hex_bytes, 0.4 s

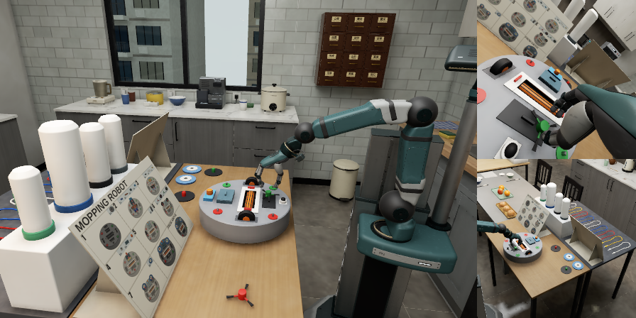R 126 503 1014, 0 100 0, -98 0 22, 37, tips 15 21 124, 24 73 125, 6 73 125. Base. Camera 1495, 1 37 93, 100 -2 0

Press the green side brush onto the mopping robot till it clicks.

8007FF881800800800A13800800800800800800800800800800800800
